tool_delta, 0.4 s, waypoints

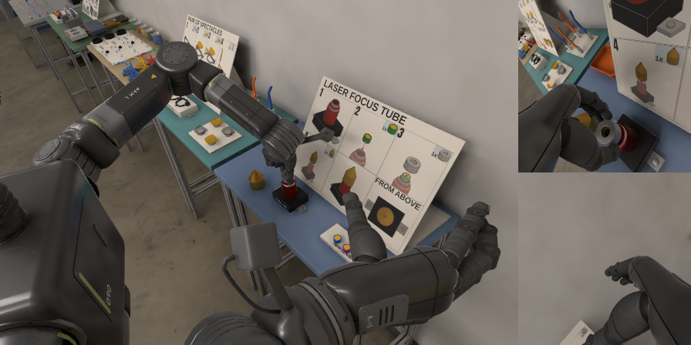R 111 285 241, 36 18 92, 93 -6 -35, 96, tips 15 -12 123, 21 106 124, 4 106 125, -13 107 122, -28 104 102. L -16 656 718, 0 100 0, 15 0 -99, 34, tips 14 -22 124, 23 -71 125, 6 -72 125, -10 -43 56, -22 -42 51. Base. Camera 756, -10 66 74, 99 14 0

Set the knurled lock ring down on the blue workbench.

R500499501500500500500t500500500 L499500500500499603502t500502500i500498500m500498500r500502506l501503505 B500500500
